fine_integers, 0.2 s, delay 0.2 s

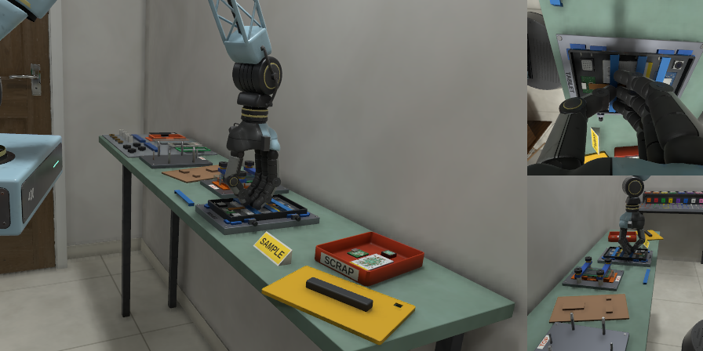R 571 243 53, 0 0 -100, 96 27 0, 0, tips 0 -9 175, 30 6 177, 0 9 178, -30 6 177. Camera 334 -782 360, 25 94 -23, 97 -23 8
57103,24294,5255,18986,24988,27,0,0,-899,17471,3034,628,17714,0,893,17772,-3034,643,17718

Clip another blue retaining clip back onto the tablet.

53964,27868,6704,18983,24977,-7,843,0,-1699,17571,3034,1539,17868,0,1493,17772,-3034,1554,17858
